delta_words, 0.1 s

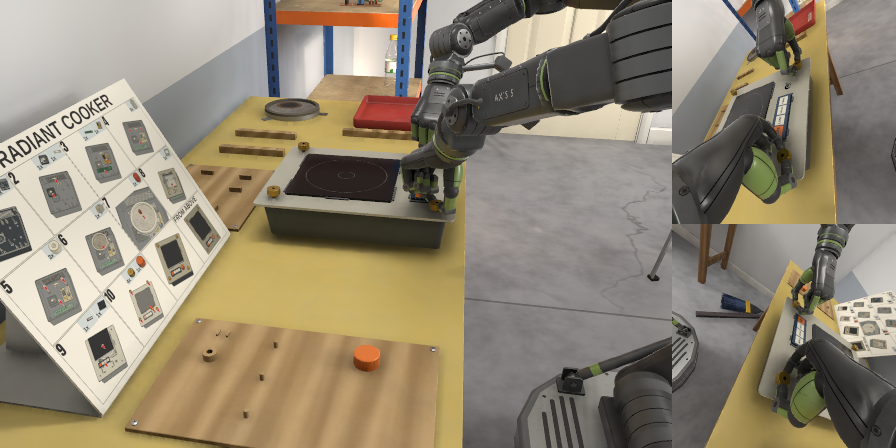R 194 440 1072, -1 100 0, -34 0 -94, 8, tips 18 31 106, 18 62 107, 7 45 63, -10 42 56, -22 42 51. L 156 439 864, 0 100 -1, 36 -1 -93, 8, tips 18 -31 106, 18 -62 108, 7 -45 63, -10 -43 56, -22 -42 51. Base. Camera 506, 0 47 88, 100 0 0

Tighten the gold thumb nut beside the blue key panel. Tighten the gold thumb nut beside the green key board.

R down 1 away 1 cw 13 close 8t501504498i501493497m500499500r500500500l501499501 L left 1 tipnear 1 cw 13 close 8t499496499i501507497m500500499r500500499l501500501 B500500500
